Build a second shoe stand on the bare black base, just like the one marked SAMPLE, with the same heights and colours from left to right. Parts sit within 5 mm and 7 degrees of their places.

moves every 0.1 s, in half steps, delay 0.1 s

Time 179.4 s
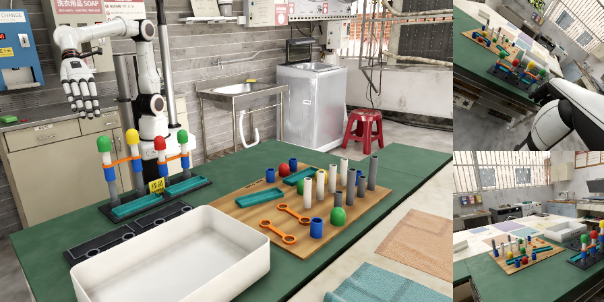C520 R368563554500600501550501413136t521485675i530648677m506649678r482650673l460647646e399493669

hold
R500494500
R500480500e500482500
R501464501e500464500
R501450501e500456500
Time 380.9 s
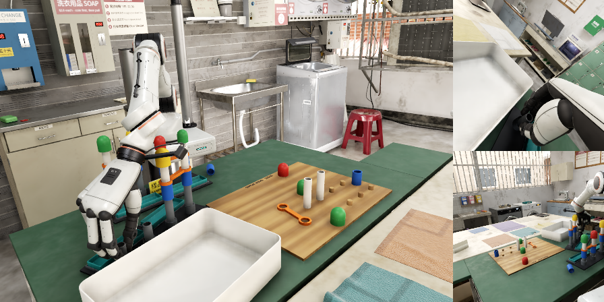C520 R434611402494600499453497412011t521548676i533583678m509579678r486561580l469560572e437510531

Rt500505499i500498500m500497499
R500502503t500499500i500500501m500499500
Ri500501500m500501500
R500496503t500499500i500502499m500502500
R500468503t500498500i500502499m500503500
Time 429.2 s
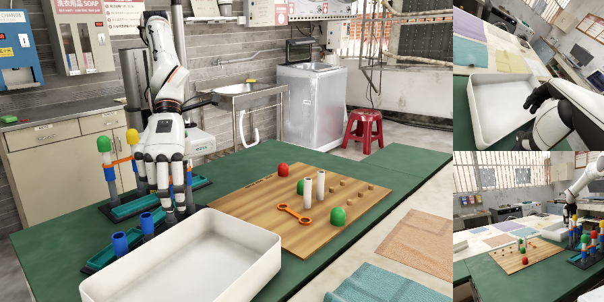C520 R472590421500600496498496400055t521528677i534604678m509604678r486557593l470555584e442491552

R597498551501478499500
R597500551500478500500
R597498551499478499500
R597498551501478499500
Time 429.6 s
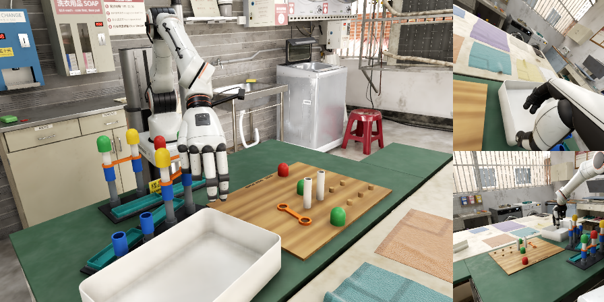C520 R493590431500600495514495401055t521528677i534604678m509604678r486557594l470555584e447490557

R596498550501478499500
R597498551501478499500
R596498553500478497500
R596496550500480497500
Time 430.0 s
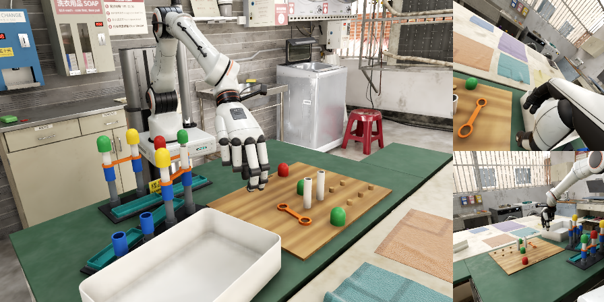C520 R514590441501600496530496405055t521528677i534604678m509604678r486557594l470555584e452489559

R597498551500480497500
R594500548501482499500
R591502548501484499500
R587508544500488497500
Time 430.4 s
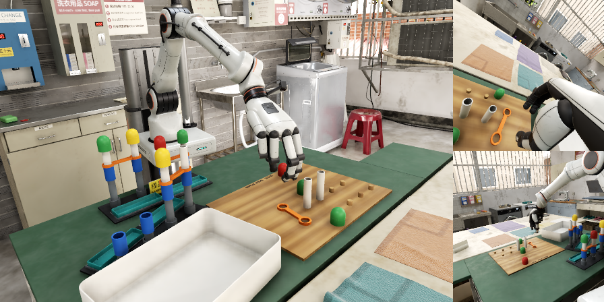C520 R536590452502600496543496410055t521528677i534604678m509604678r486557594l470555584e459491561

R571516538499492499500
R551524528500494497500
R529526516500496497500
R510518507
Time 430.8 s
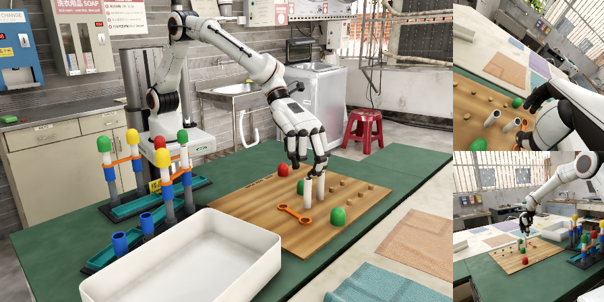C520 R550594459502600495548495413055t521528677i534604678m509604678r486557594l470555584e464494561

hold
hold
hold
hold
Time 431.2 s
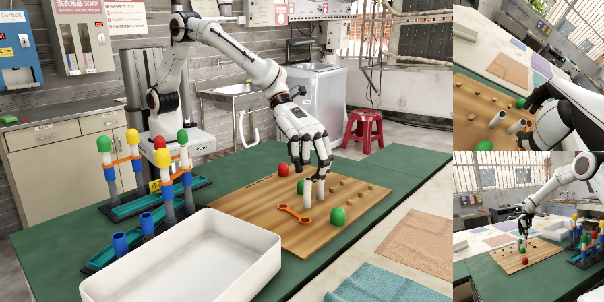C520 R551596459503600495549495413055t521528677i534604678m509604678r486557594l470555584e464494560

hold
R494498500
hold
hold
hold
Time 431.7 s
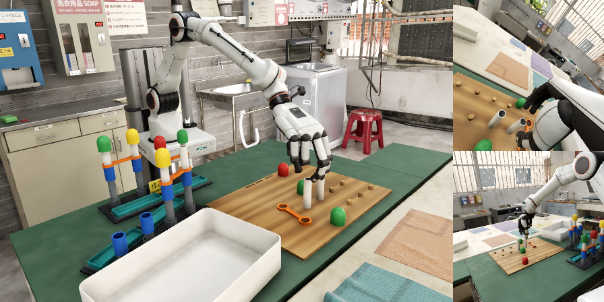C520 R551596459503600495549495413055t521528677i534604678m509604678r486557594l470555584e464494561

R497520500t500505500i500495500m500494500
R497540500
R497548500t500505500i500495500m500494500
R499534501500500500500t500504500i500495500m500494500
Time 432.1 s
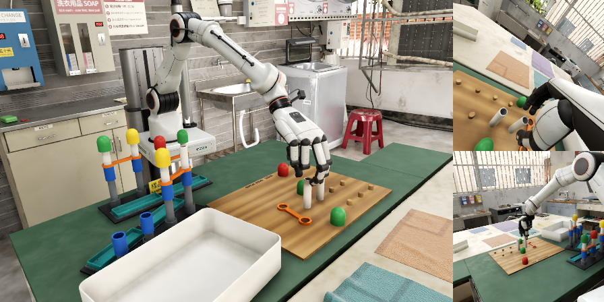C520 R551602459503600496549495413045t522533677i534600678m509599678r486557594l470555584e466496559

R497520503t500504500i500495500m500494500
Rt500504500i500495500m500494500
R497496500t500504500i500495500m500494500
Rt500504500i500495500m500494500
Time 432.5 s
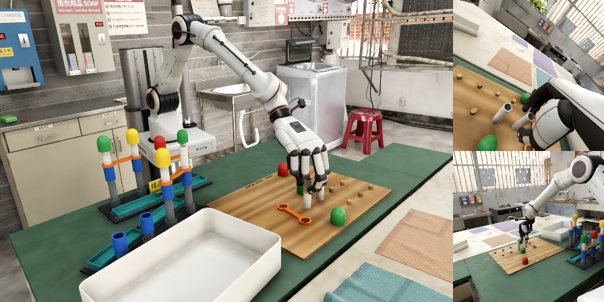C520 R551606459502600496549495413034t522538677i534594678m508591678r486557594l470555584e466497558

Rt500504500i500494500m500494500
Rt500505500i500494500m500494500
Rt500505500i500494500m500494500
Rt499505500i500494500m500494499
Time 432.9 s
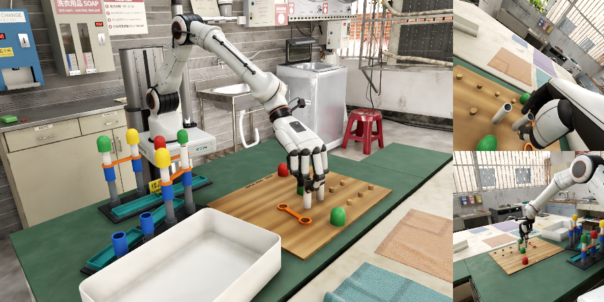C520 R551606459502600496549495413020t522543677i534586678m508583679r486557594l470555584e466497558

Rt499505500i500494500m500494499
Rt499500500i500494500m500499500
Rt500502499i500498499m500499499
R499496501t501507498i499498499m500497498r500500499
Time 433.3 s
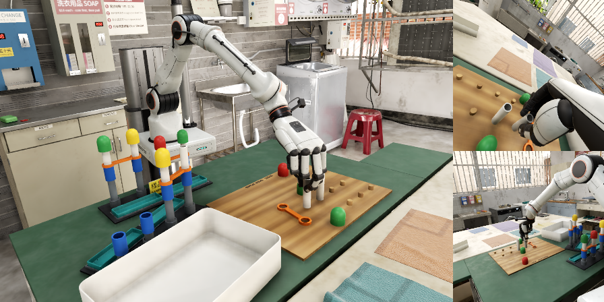C520 R551606459502600496549495413014t521544677i534580679m509580679r486557594l470555584e466497558

R499478501t501512497i499498499m500495498r500500496l500501497
R497454500t501510498m500496498l501501496
R490424499i499496498m500495498r500500496
R480410495500498500500t500508498r500500496l501501496
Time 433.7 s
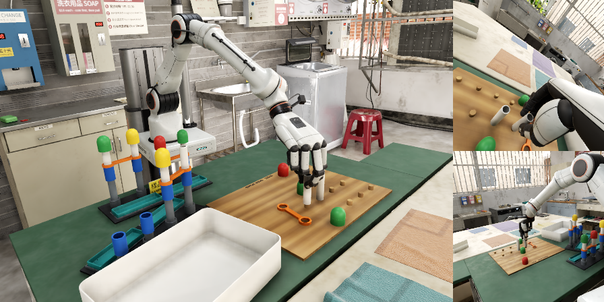C520 R550599459503600495549495413013t522547677i534581678m509580678r486557590l470556581e464494560

R461402486500496500500r500500496
R443406480501496501500t501510498r500501496l500501497
R425420475501494501500t501511497i499495499m500494498r500501496l500501497
R412434471500492500500r500501496l500501497
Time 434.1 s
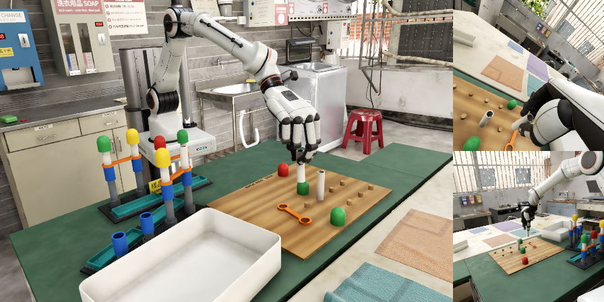C520 R541579456503600495551494414012t522547677i534581678m509580678r486558585l470557577e455488564

R404448466501490499500r499501496l500501497
R398456463503488500500m499493497l500501497
R396468462501488501500r499502498l500501498
R394474462500486500500
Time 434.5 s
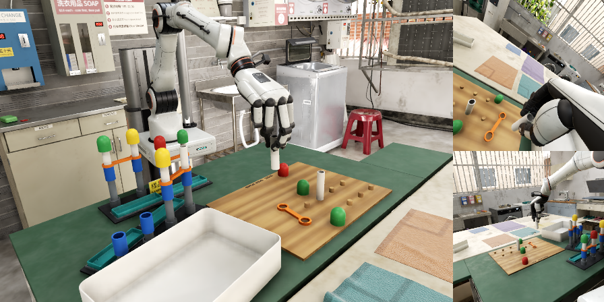C520 R521569449503600496558495419012t522547677i534581678m509580679r486559580l469559573e446485565

R392482464500486500500
R392486461501486501500
R392490461501486501500
R391494462501484501500
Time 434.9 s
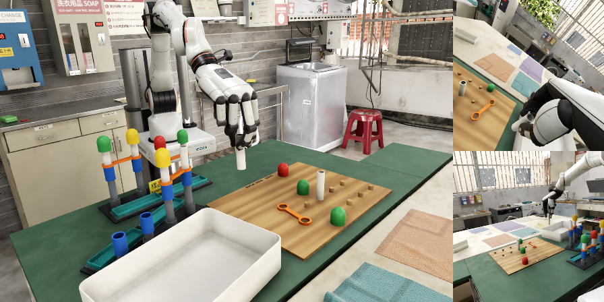C520 R498565440504600496566494425012t522547677i534581678m509580679r485560580l469559572e439485562

R391496462500484500500
R394498462500486500500
R391502462501488501500
R395504463501488501500
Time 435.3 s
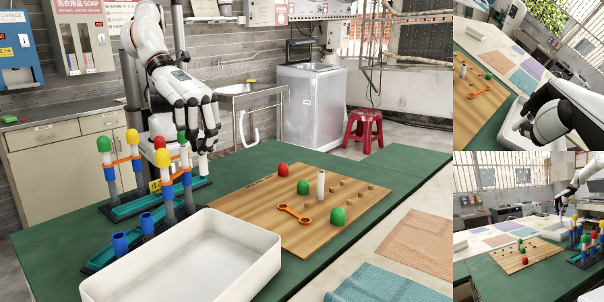C520 R475564432505600497575494434012t522547677i534581678m509580679r485560580l469559572e432489554

R395512463501488501500
R398522463500490500500
R411536470500492500500
R431546477
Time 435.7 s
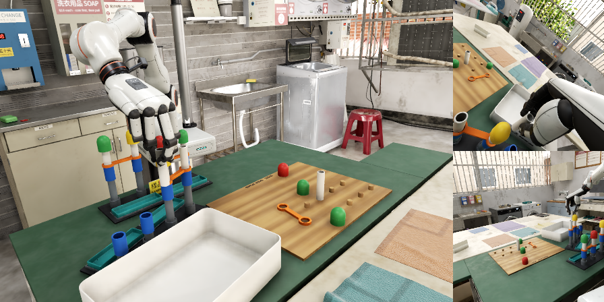C520 R452568424506600497580494440012t522547677i534581678m509580679r485560580l469559572e424496544

R460550488501498501500
R483542495
R496522499
Rt500507498i499496498m500495497r500501499
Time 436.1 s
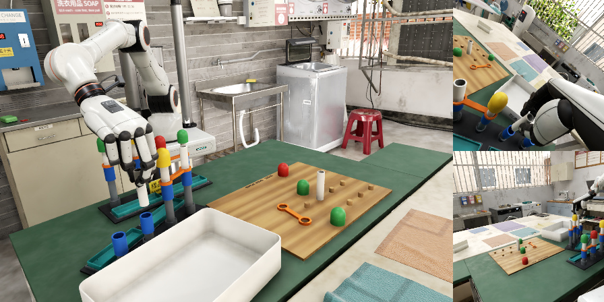C520 R444578421506600499581494442012t522547677i534581678m509580679r485560580l469559572e421500540

hold
Ri499497499r500501500
hold
hold
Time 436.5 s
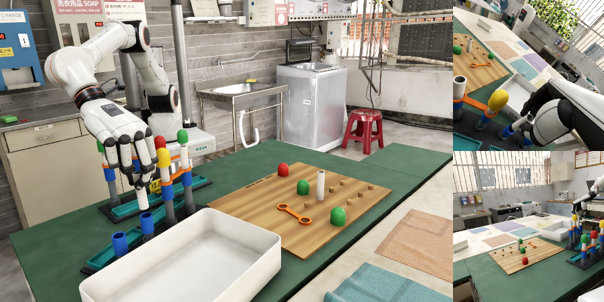C520 R444578421505600498581495442013t522546677i534581678m509579678r486561580l469559572e422500540

R502498504
R503498506
hold
hold
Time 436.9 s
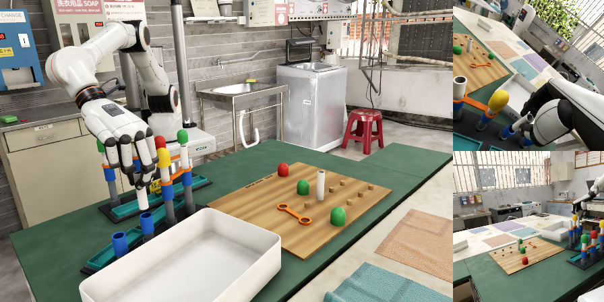C520 R445578422505600498581495442013t522546677i534581678m509579678r486561580l469559572e422499540

hold
R503510497503500503500
R505522494509500505500
R505524494507500504500
